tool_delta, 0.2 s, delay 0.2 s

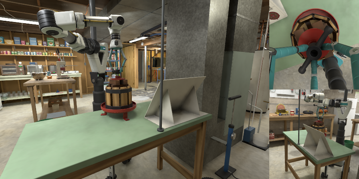R -115 34 902, 3 100 -1, -93 3 36, 27, tips 0 -21 199, 19 9 199, -15 9 198. Base. Camera 342, 0 18 98, 100 1 0

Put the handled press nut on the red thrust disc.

R500498502500503610485t501517495i481485492m510489496 B500500500
